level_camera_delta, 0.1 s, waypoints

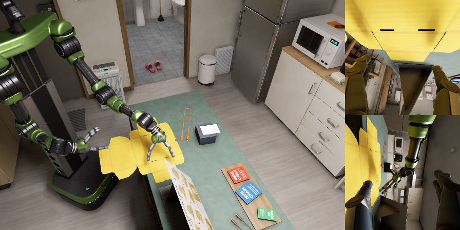R -435 1046 901, 88 -6 47, -13 -98 12, 126, tips 0 -75 146, 12 74 147, -12 74 147. L -91 1150 844, 9 75 -66, 98 5 18, 126, tips 0 75 145, 12 -74 147, -12 -74 147. Base. Camera 2064, -1 69 72, 100 2 0

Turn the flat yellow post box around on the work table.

R500514500500500501500t500500500i500500500m500500500 L500513499 B500500500
